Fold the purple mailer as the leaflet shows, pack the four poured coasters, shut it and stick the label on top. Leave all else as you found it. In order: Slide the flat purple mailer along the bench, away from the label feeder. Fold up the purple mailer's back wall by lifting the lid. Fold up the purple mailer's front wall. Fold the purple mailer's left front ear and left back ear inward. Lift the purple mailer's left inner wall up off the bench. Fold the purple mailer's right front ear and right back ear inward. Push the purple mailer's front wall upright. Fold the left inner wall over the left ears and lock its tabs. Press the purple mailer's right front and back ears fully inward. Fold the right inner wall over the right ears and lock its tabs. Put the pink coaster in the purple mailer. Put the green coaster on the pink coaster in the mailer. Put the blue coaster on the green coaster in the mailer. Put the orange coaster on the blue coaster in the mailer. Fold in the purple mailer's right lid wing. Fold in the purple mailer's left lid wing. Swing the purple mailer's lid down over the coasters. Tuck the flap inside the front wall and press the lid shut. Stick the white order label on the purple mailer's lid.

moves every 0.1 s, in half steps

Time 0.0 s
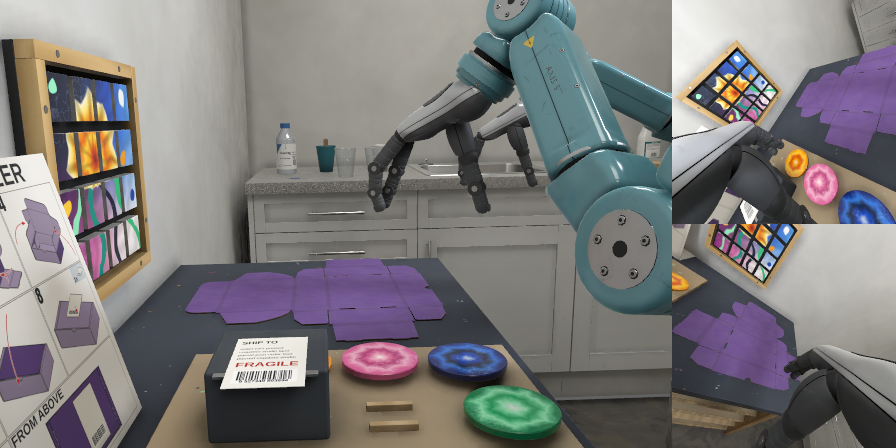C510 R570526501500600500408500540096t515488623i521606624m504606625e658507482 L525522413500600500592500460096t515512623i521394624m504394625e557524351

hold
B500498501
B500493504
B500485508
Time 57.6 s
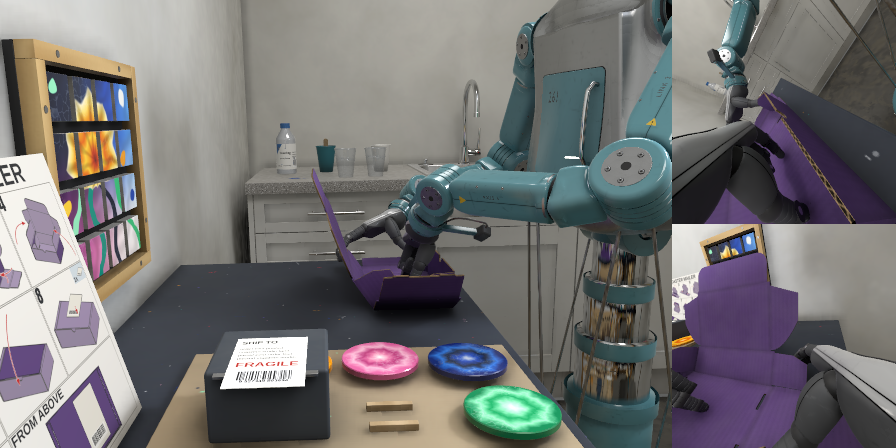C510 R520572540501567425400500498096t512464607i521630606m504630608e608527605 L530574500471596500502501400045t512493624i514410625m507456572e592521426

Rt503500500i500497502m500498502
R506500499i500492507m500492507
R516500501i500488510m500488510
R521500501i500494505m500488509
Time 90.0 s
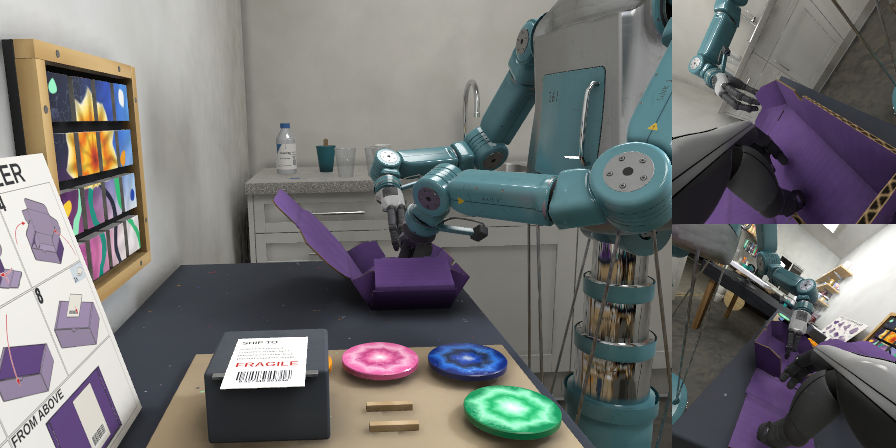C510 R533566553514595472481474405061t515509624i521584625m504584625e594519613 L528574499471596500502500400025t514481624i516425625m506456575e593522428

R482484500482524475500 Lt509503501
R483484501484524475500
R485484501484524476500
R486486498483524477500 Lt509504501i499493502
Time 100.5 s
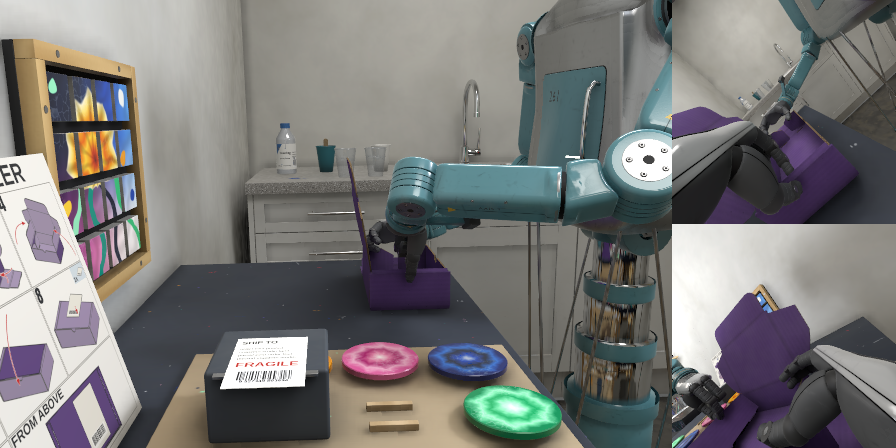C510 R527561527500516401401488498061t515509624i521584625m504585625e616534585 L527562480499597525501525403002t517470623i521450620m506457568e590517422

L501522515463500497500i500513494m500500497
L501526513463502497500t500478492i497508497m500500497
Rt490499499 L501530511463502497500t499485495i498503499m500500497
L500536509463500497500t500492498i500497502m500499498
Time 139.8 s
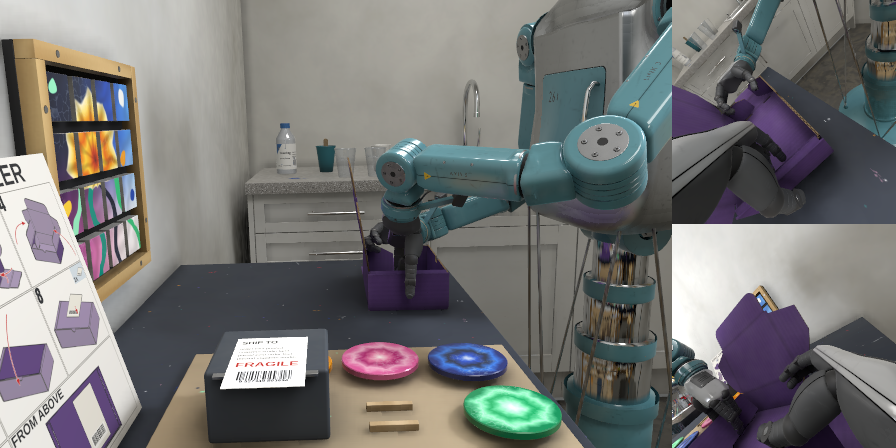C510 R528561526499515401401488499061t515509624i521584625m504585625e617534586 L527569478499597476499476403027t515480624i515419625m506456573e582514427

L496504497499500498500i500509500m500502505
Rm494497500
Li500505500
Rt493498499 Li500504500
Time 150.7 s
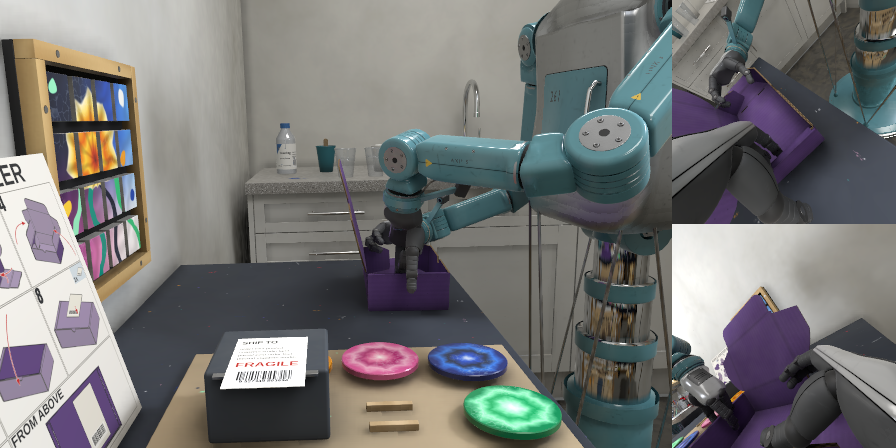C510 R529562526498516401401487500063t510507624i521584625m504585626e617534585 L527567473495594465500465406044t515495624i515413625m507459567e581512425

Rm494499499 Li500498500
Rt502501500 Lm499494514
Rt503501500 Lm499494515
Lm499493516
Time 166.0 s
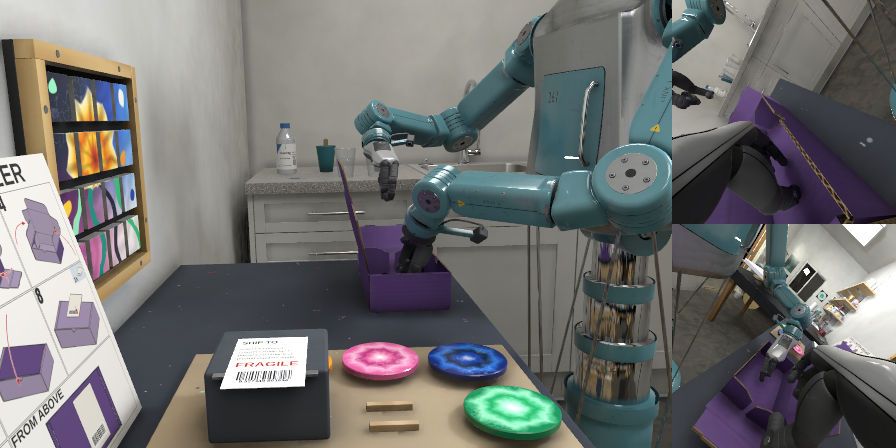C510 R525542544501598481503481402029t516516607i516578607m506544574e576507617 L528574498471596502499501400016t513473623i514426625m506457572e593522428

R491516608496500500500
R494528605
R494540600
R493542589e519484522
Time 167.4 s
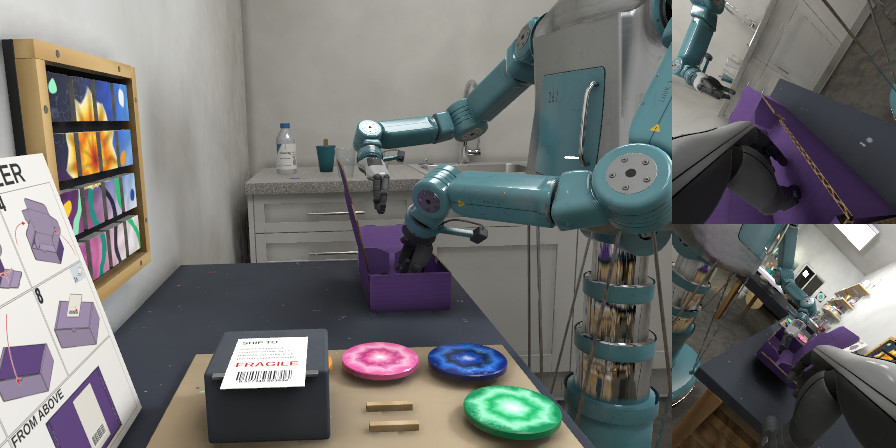C510 R524552575501598479503479402041t518510617i514589620m506544574e585501628 L528574498471596502499501400016t513473623i514426625m506457572e593522428

Rt498479507i501514505
Rt500487500i501507499
Rt500494498
Rt499498499
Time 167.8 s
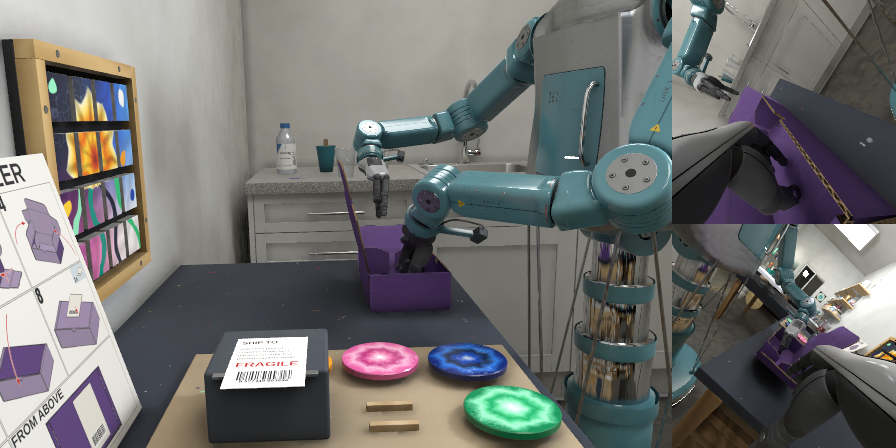C510 R524552575501598479503479402070t517489623i515605624m506544574e585501628 L528574498471596502499501400016t513473623i514426625m506457572e593522428

Rt499499500
Rt501499500
Rt500499500
hold
Rt499500500
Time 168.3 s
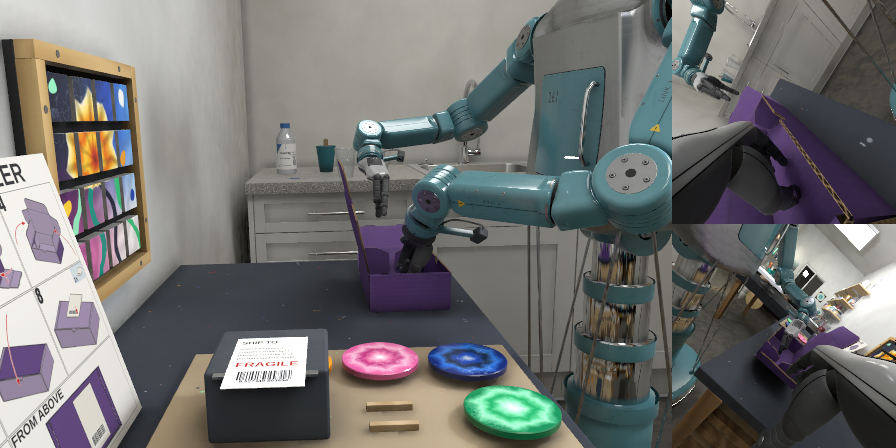C510 R524552575501598479503479402073t515487623i515606624m506544574e585501628 L528574498471596502499501400016t513473623i514426625m506457572e593522428

R499502498t500503501i500491502
R498514492t500509502i500486502
R500528487t500511501i500484501
R501534484t500511500i500488500
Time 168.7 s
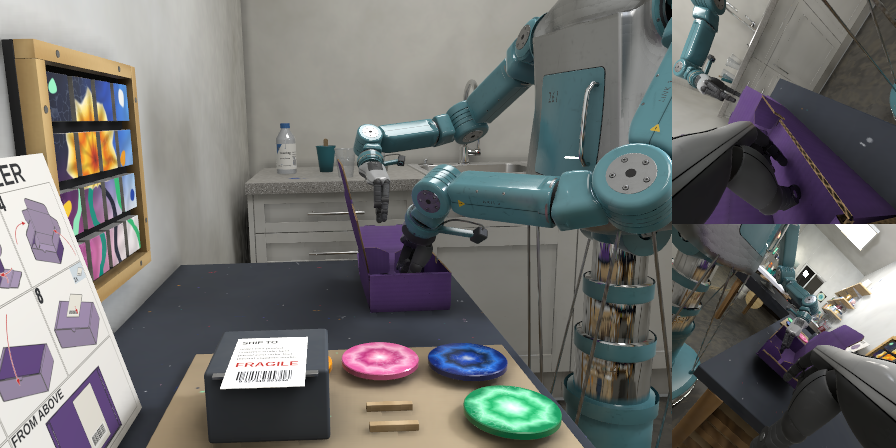C510 R524556573501598479503479402055t515497625i515590625m506544574e585502626 L528574498471596502499501400016t513473623i514426625m506457572e593522428

R500532482t500511500i500489500
R500514467t500512500i500488500
R500494453500502500500t500513500i500488500
R501484446t500511500i500488500
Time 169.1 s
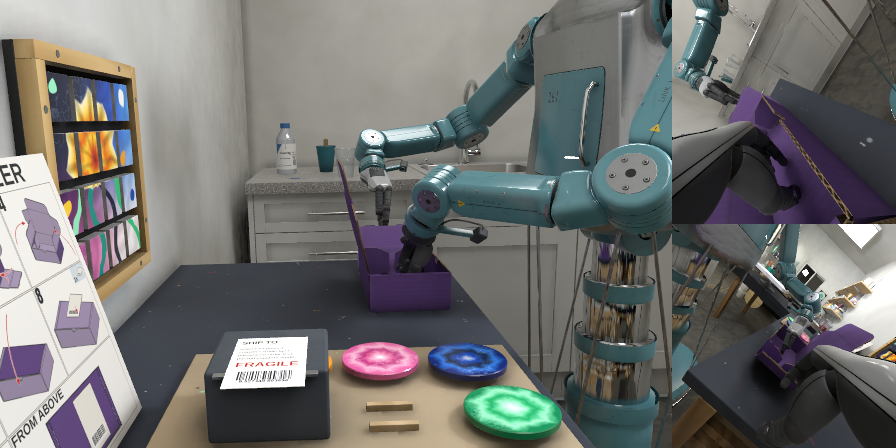C510 R525557565501598479502479402033t515511624i515576625m506544574e585505624 L528574498471596502499501400016t513473623i514426625m506457572e593522428

R500484443t500510500i500488500
R501486440493500499500t500510500i500495500
R501490436488500499500t500509500i500497500
R500492434487500500500
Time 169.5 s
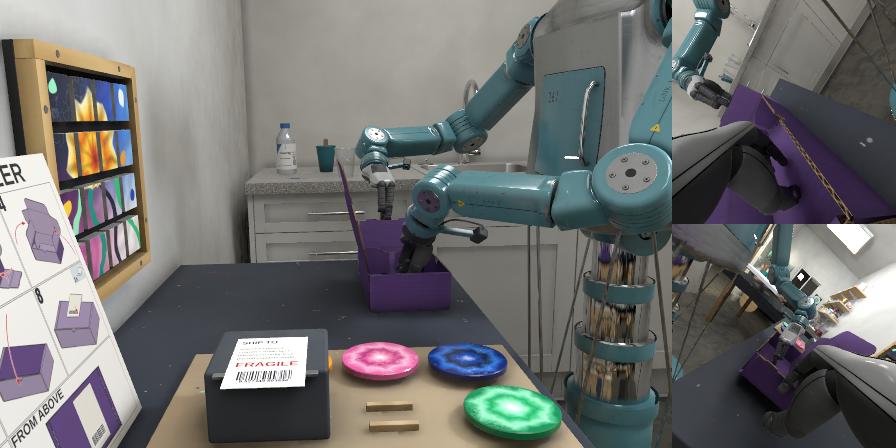C510 R525554552502597474502474403017t515523625i516565625m506544574e583508620 L528574498471596501499501400016t513473623i514426625m506457572e593522428

R500496434487500500500t500508498i501489497m500500499
R502504437482500500500t501522493i503477491m500500497
R501514440479500499500t504534486i506468484
R501520442479500499500t503525490i504480490m500500497
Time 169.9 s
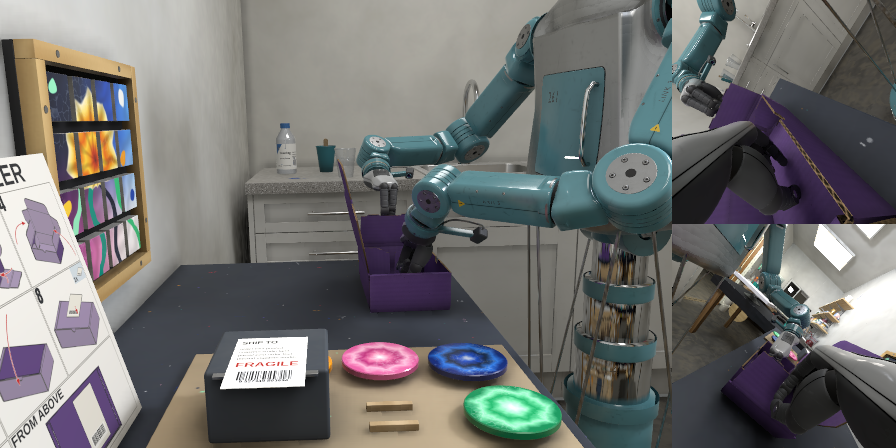C510 R526555539502592462502462408000t516538620i518547619m506544572e582513614 L528574498471596501499501400016t513473623i514426625m506457572e593522428

R500518443481500498500t499490504i496522507m500500502
R502520453t499489504i496527508
R500522462500500500500i497527506
R499524465507500501500i498518503m500500501
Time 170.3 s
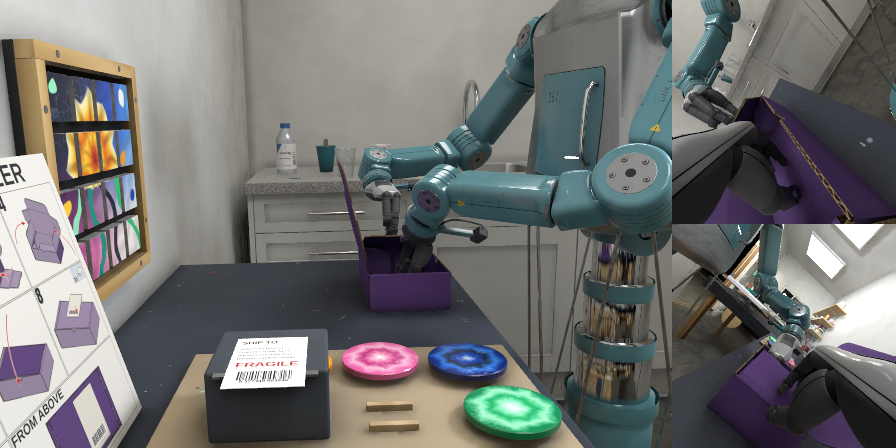C510 R526558530503590457502457410013t515528624i515568626m506544574e582518607 L528574498471596501499501400016t513473623i514426625m506457572e593522428

R499524465510500502500i498515502
R500522476521500501500i499507501
R500518487529500502500t501502500i499500500e473484499
R499518489536500501500i500496499
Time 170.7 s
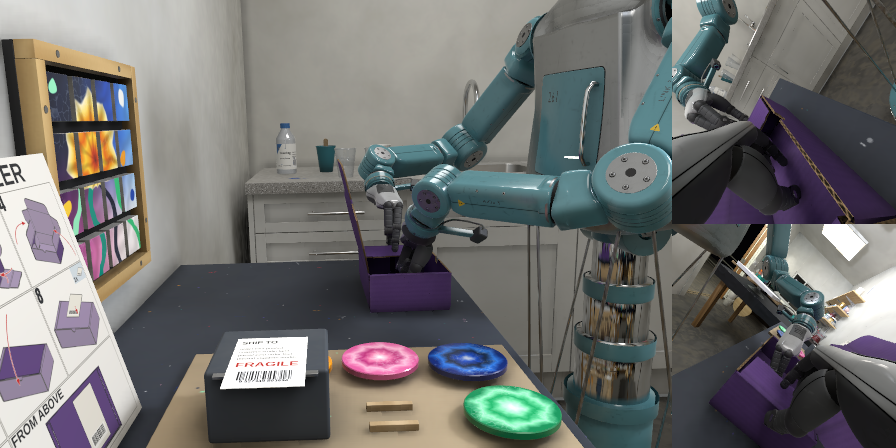C510 R526562526501596472503472404022t514524625i514577627m506544574e578517605 L528574498471596501499501400016t513473623i514426625m506457572e593522428

R498518492538500500500t501506499i500494499
R499518494538500500500t501507498i501488498
R499518498538500500500t502514497i503480496m500500498
R500522500538500502500t501509498i502486497m500500497
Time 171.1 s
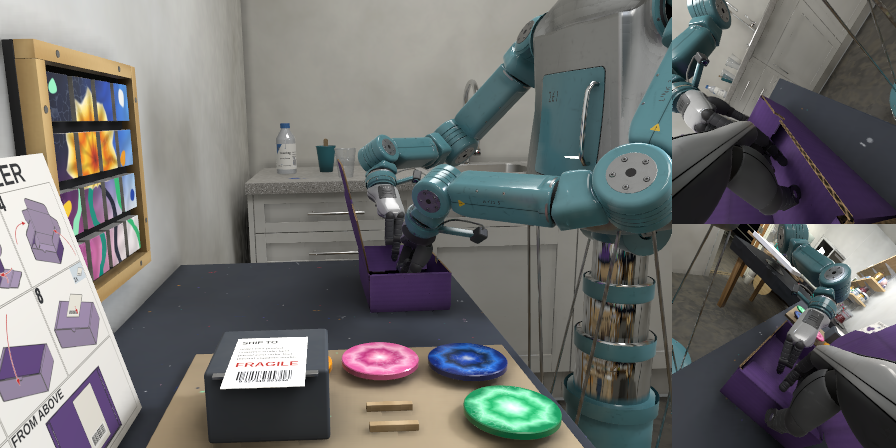C510 R526565526501600498503498400014t515527624i515568625m506544573e572514602 L528574498471596501499501400016t513473623i514426625m506457572e593522428

R500522500538500502500t501508498
R498522501536500501500t501509498i501493499m500500498
R498522501531500501500t501509498i501494499
R498522501522500501500t501509498i501495499m500500499
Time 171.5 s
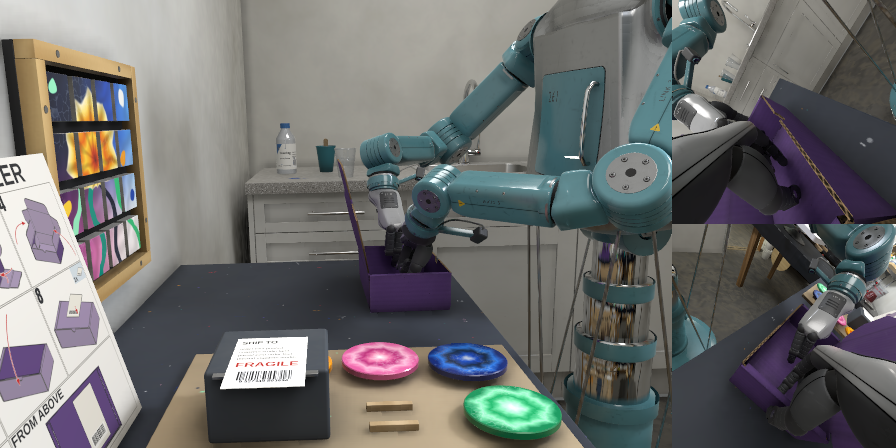C510 R526568527499598521503521402009t516529624i516562624m506544570e566513596 L528574498471596501499501400016t513473623i514426625m506457572e593522428

R499524503t501510498i501495499m500500499
R500524504t500512497i500495499m500500498
Rt501514496i500495499
Rt501513497i501491498m500500498
Rt501514496i502490497m500500497
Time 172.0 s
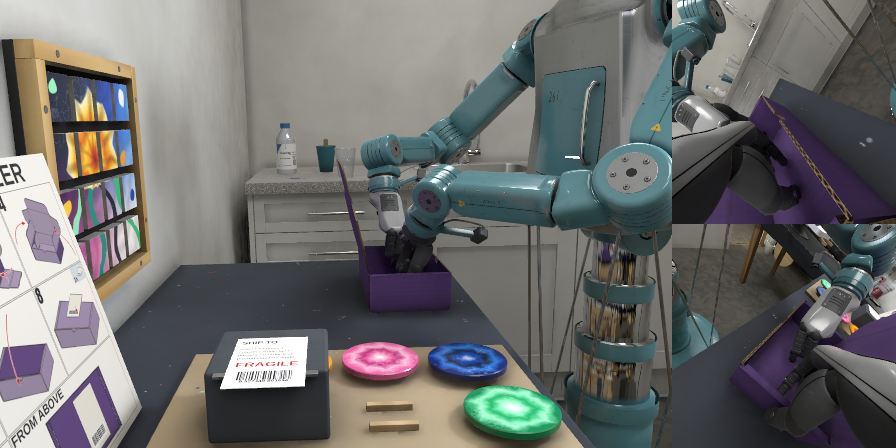C510 R526569526499597523503523403010t515528624i516561624m506544568e566513595 L528574498471596502499501400016t513473623i514426625m506457572e593522428

Rt501516496i502489497
R501518511t501517495i502488496m500500499
R501516513t501518495
R500516513t501519494i502487496m500500501
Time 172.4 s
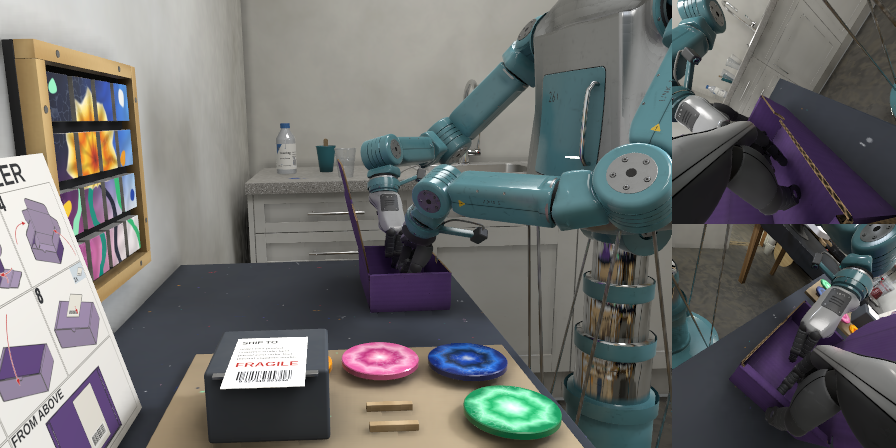C510 R526569526499597522503523403009t516528624i516561624m506544566e566513595 L528574498471596502499501400016t513473623i514426625m506457572e593522428

R501516515t501519494i502485495
R501514517t501520494i502484495
hold
R501514515505502497500t502520493i503481493
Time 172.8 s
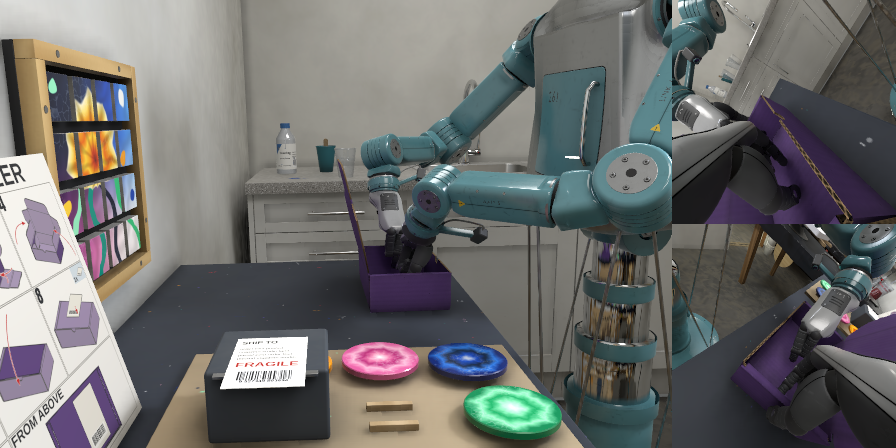C510 R526569527499598522503522403008t515530624i516561624m507544567e566513596 L528574498471596502499501400016t513473623i514426625m506457572e593522428

hold
Rt503521493i504479492
Rt503522492i504478491
Rt503523492i504477491m500500499
Rt503524491i504476490
R501514515504500498500
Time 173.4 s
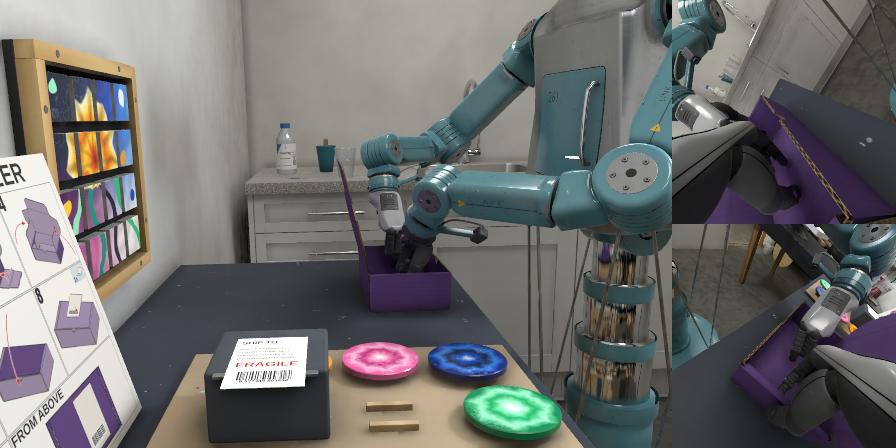C510 R526569527499597522502522403007t515530624i515561624m507544566e566513596 L528574498471596502499501400016t513473623i514426625m506457572e593522428

R499512516501500497500t503526490i505474489
R499512516497500499500
R498510514496502500500t503527489i505472487m500501499
R500510513497502499500
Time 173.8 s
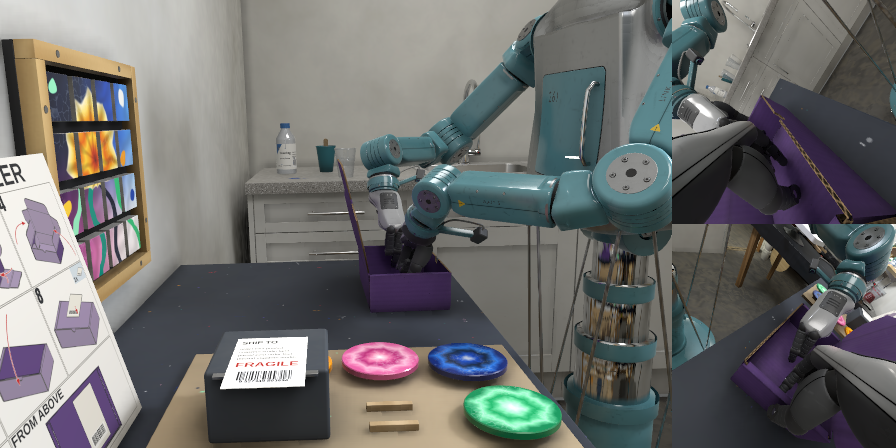C510 R526569527499598517502517402006t515532623i516562624m507544565e567514597 L528574498471596502499501400016t513473623i514426625m506457572e593522428

R499512512505500497500t504528488i506471486
R500516509514500498500t504528488i505469485
R500518509520500500500t504529487m500500499
R500520509520500500500t504531486i506469484
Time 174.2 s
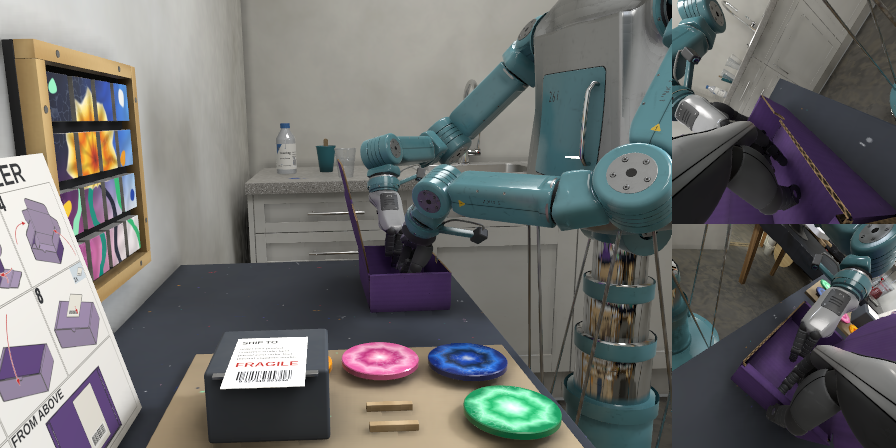C510 R526569527499597524503524403007t515530624i516560624m507545565e566513596 L528574498471596502499501400016t513473623i514426625m506457572e593522428

R499522512522502499500t504533485
R500524513522502499500
R501522511517500499500t505535484i506471485m500500499
Rt504533484i505475486
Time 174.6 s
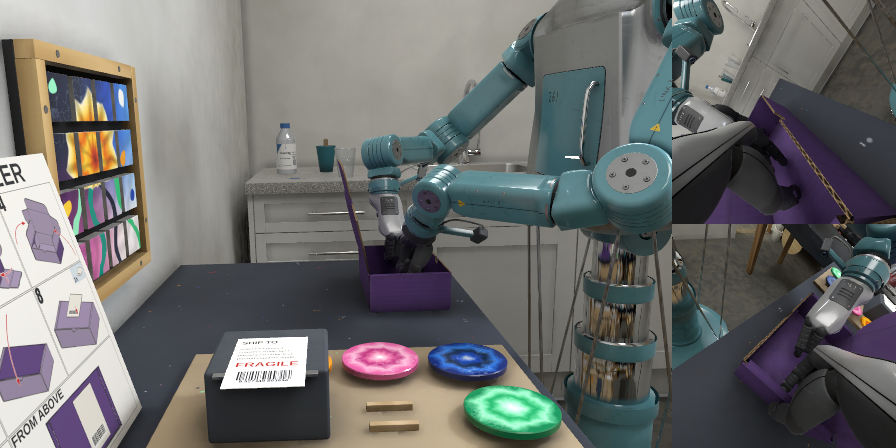C510 R526570528499594533503533406000t516534622i517553621m507545564e564513592 L528574498471596501499501400016t513473623i514426625m506457572e593522428

Rt504534483i505474486
Rt505535482i506473485
hold
Rt504531485i505477487
Rt502514496i502490496
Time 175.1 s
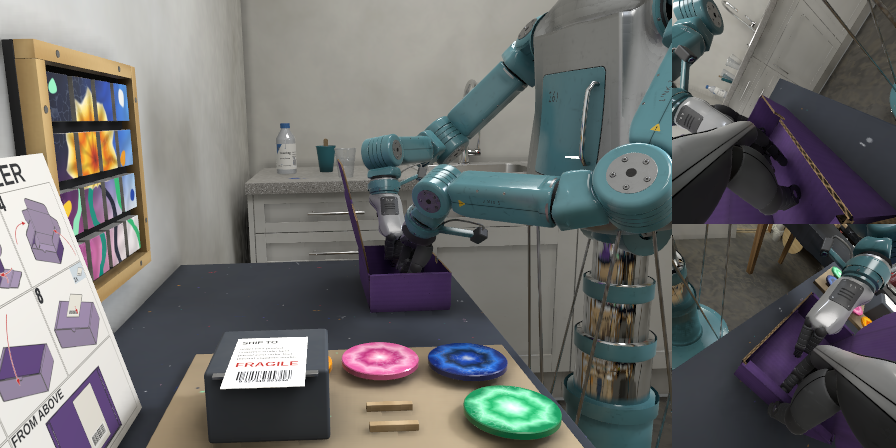C510 R526570528499594533503533406000t516534623i517552622m507545563e563513592 L528574498471596502499501400016t513473623i514426625m506457572e593522428

R502514508t500499500i500501500
Ri500501500
Rt500499500i500502500
Rt500498500i500501500
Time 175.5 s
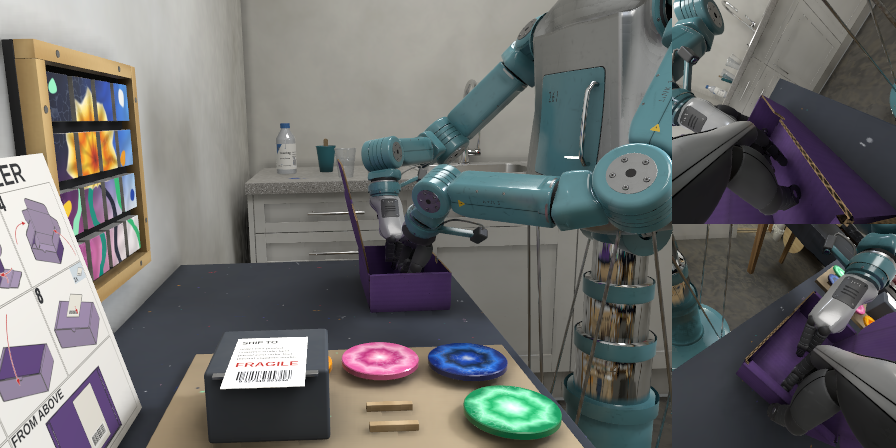C510 R526571528499594534503534406003t516532623i517555622m507545563e564513592 L528574498471596502499501400016t513473623i514426625m506457572e593522428

Rt500495500i500504501m500500501
Rt500488501i499516503m500499505
Rt500484501i499527502m500499504
Rt500481501i499530501m500499509
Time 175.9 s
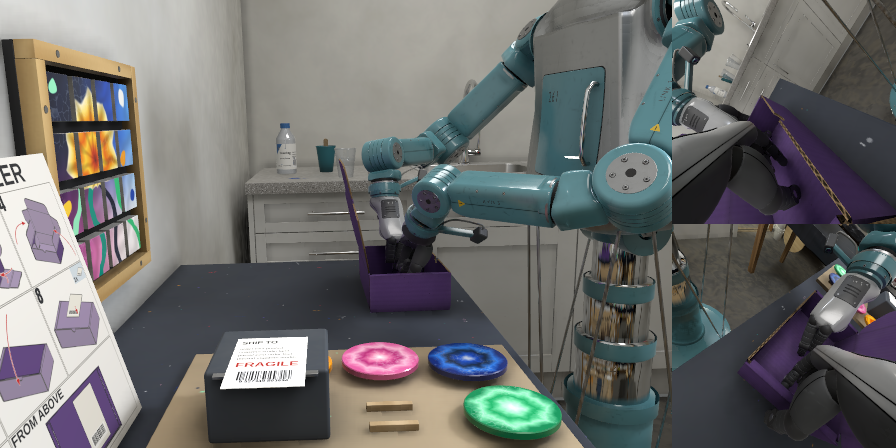C510 R526571529499594534503535406021t516522624i516571625m507544566e564513592 L528574498471596502499501400016t513473623i514426625m506457572e593522428

Rt499484500i499519500m499500508
Rt500489500i500507500m499500508
Rt500495500i499505500m499501506
Ri499506500
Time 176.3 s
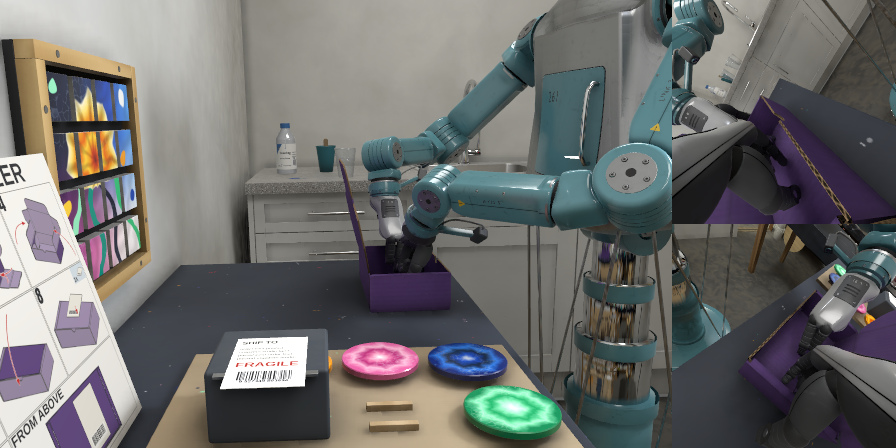C510 R526571529499594535503535406043t515506624i516585625m506544576e564513592 L528574498471596501499501400016t513473623i514426625m506457572e593522428

Ri499507500m500500499
hold
Ri499508500m501499497
Ri499508500
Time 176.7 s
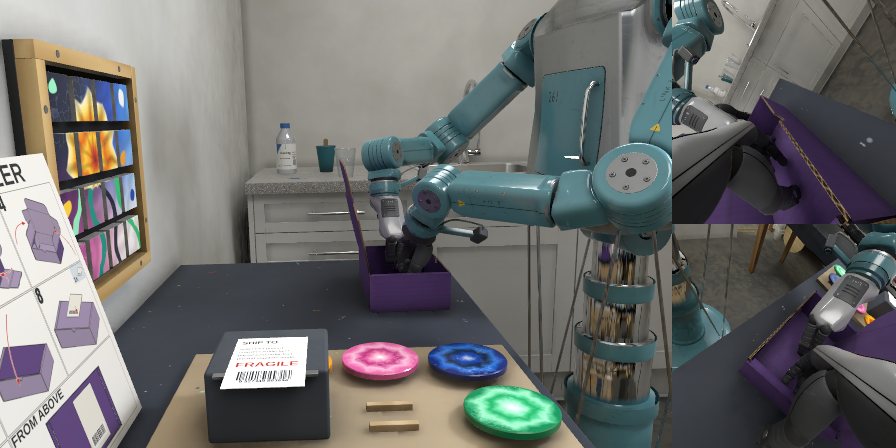C510 R526571529499594534503534406044t515505624i515585625m506544575e564513592 L528574498471596501499501400016t513473623i514426625m506457572e593522428

Ri499509500
Ri499510499
R497506499i499510499
R497500499500502500500i499511499
R498494501
R497488504498500501500
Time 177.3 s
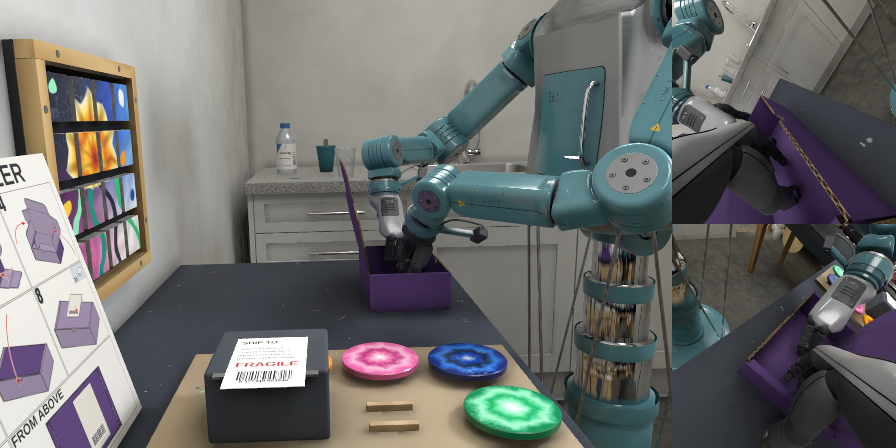C510 R526570529500594534502534406049t515505624i515594625m506543574e564513593 L528574498471596502499501400016t513473623i514426625m506457572e593522428

R497484504497500499500i500499500
R498488505i501494500m499500499
R497492508i501493500
R496494511
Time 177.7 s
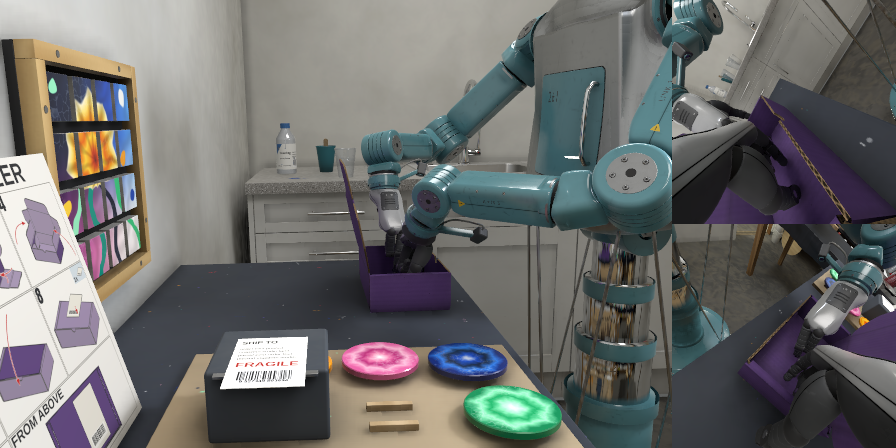C510 R526567530500594533503533406047t515505624i515591625m506544574e564512594 L528574498471596502499501400016t513473623i514426625m506457572e593522428

R496496511
R498498510
R498498510
R498498510502500499500m501499501
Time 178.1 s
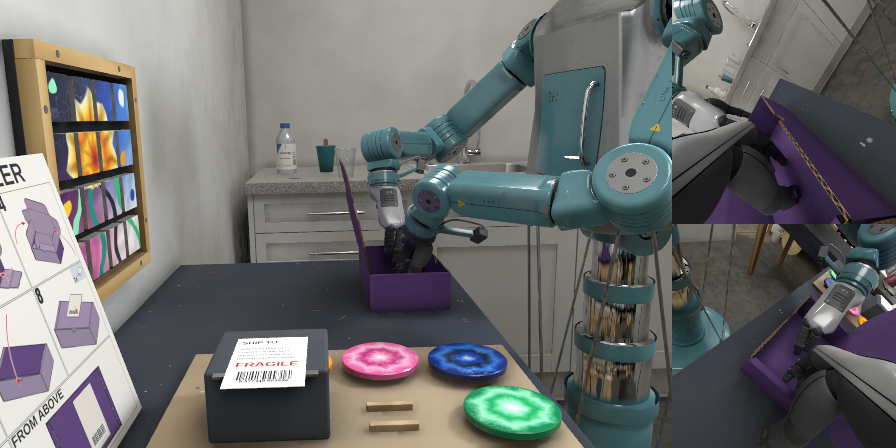C510 R526566532500594533502533406046t515505624i515589625m505544573e564511596 L528574498471596501499501400016t513473623i514426625m506457572e593522428

R497498508
R497500508
R497500508503500501500
R499500507
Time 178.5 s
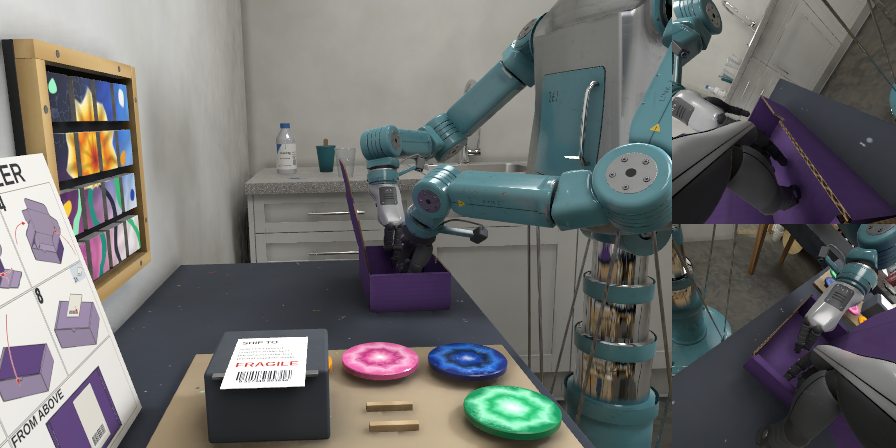C510 R526565533499594534503534406046t515505624i515589625m506543574e564511597 L528574498471596502499501400016t513473623i514426625m506457572e593522428

R499500507
R497500508502500499500
R497500508
R497500508
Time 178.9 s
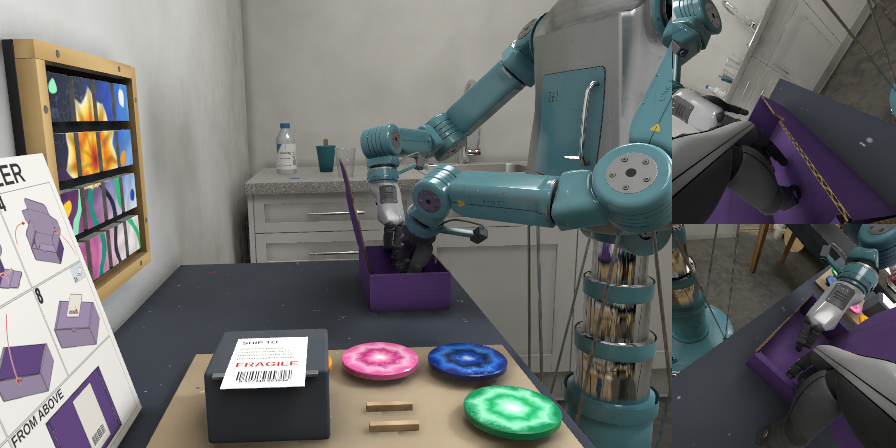C510 R526565535499594535503535406046t515505624i515589625m506543574e564510597 L528574498471596502499501400016t513473623i514426625m506457572e593522428

R498502510502500499500m500501500
R499506507504500498500
R499512507504500500500
R499518507506502499500
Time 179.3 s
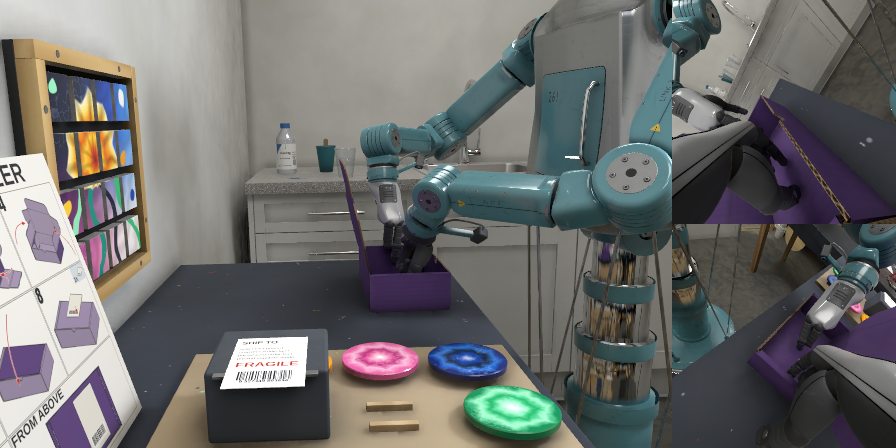C510 R526564535499593536503536407046t515505624i515589625m506544574e564510598 L528574498471596502499501400016t513473623i514426625m506457572e593522428

R498524510506502499500i500499501
R498530510m499499502
R499540512505500497500i500499500m499500503
R499548516
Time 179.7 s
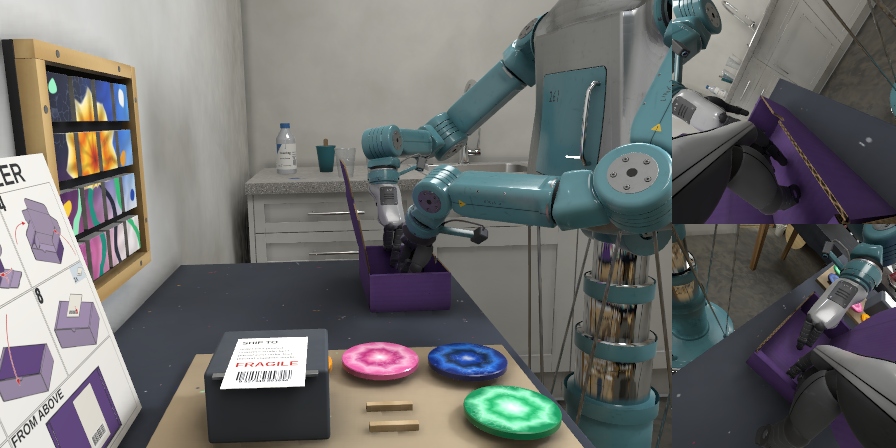C510 R525566534497593536502536407045t515505624i515588626m506542570e564511597 L528574498471596502499501400016t513473623i514426625m506457572e593522428

R500556520m500500505
R499556522
R495504503500500500500t500501500m500502509 L495504503500500500500
Rm500503512
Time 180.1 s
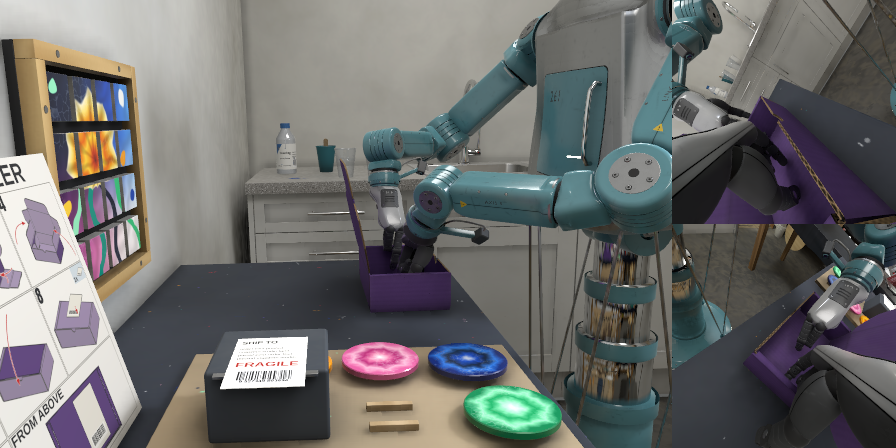C510 R525566533496594535502535406044t515505624i515588625m506541569e564511597 L528574498470595502499502400017t512474623i514426625m506457572e594522428

Rm500503509 L496504500
Rm500503507
Rm500504507 L498506496499500498500
R498510501503500496500 Lt501506500i500499500m500499502
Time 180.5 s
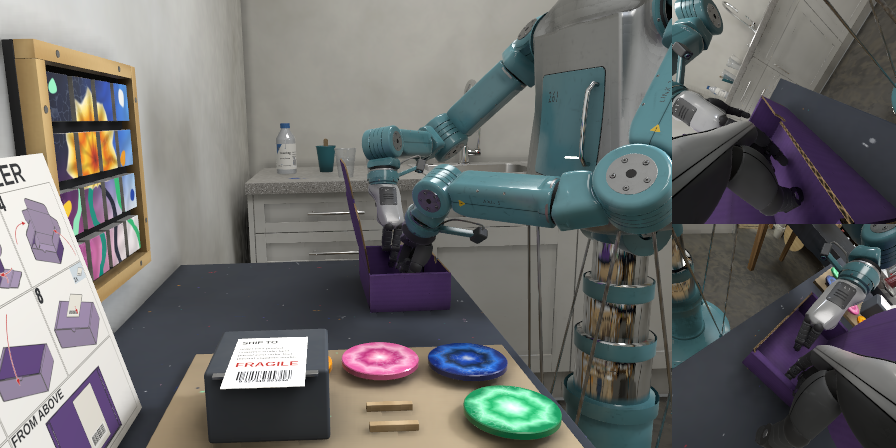C510 R525566534496594534502534406044t515506624i515588625m506543575e564511597 L528574498470595502499502400020t514477624i515426625m506457572e593522429

L498506496
R501506502501500497500t500497500i500503500 Lt502508500i501497500
R504486500495500494500t500492500i500508500m500502504 L499504498t502514500i500492500
R509464500489498490500m500502503 L501502502t502522500i500488500
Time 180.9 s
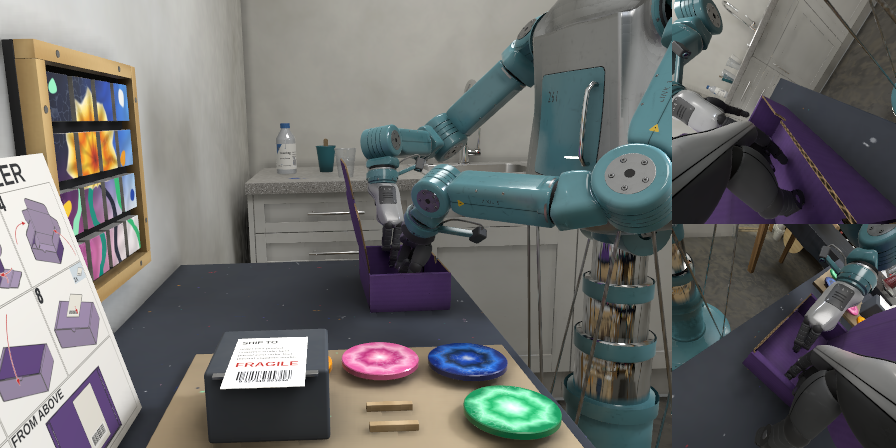C510 R525565534498595533503533406050t515503624i515591625m506545579e564511598 L528574498470595502499502400027t514482624i515422625m506456574e593522429

R510446502477498493500m500500498 Lt503528499i500484500
R511442508468500497500m500498496 L501500497t503527497i500486500
R508442523464500499500t500499500m500498496 L495494494498494501500t503520497
R504444536463500497500m500498497 L486488493498488505500t500502500
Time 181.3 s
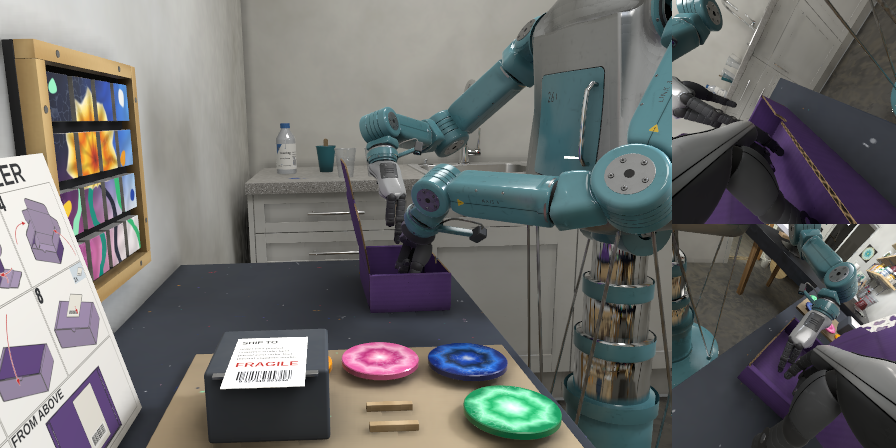C510 R527553535500599512504512401057t515498624i515596625m506544576e568508607 L527574498470595501500501400068t517513622i515405625m506456574e593522428

R496446557463500497500 L474494506497492512500t498491502
R488448574463500497500 L464502517498498519500t498488502
R486448584463500497500 L460504523498500523500
R486450584463500497500 L457502520498500523500
